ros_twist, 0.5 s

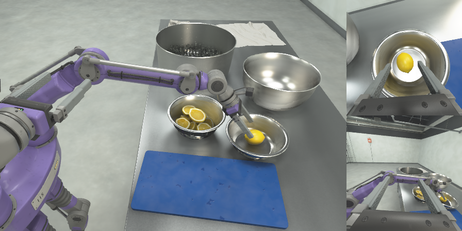R 331 -123 1355, 20 98 -7, 98 -20 -3, 80. L 840 148 980, 63 -12 -77, -20 -98 -2, 76. Camera 559 -545 1639, -1 75 -66, 100 2 1

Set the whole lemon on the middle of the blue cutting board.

right_twist: {linear: {x: 0.000, y: 0.000, z: 0.000}, angular: {x: 0.00, y: 0.00, z: 0.00}}
right_gripper: {position: 0.080}
left_twist: {linear: {x: 0.050, y: -0.012, z: -0.090}, angular: {x: 0.00, y: 0.00, z: 0.00}}
left_gripper: {position: 0.076}
